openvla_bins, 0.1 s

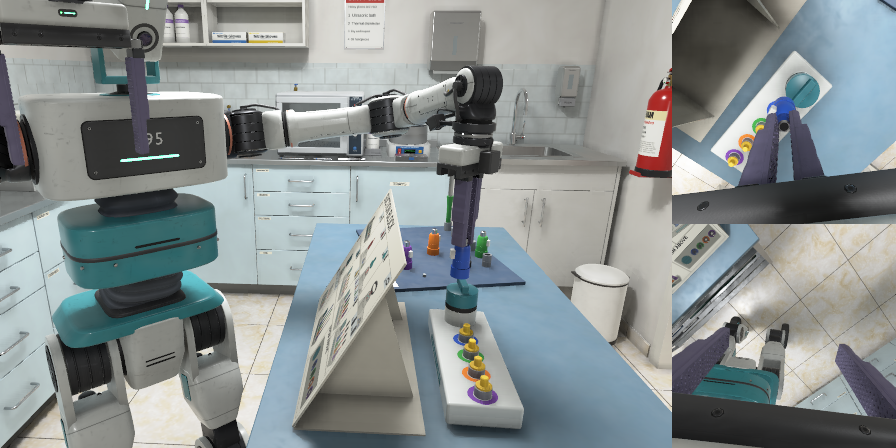R -311 -93 592, -1 95 30, -78 18 -59, 128. L 224 24 852, -2 95 30, 72 -20 67, 14. Base. Camera 495, 1 -95 -30

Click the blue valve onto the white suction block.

128 128 128 128 128 128 255 130 136 122 129 126 128 0 128 128 128
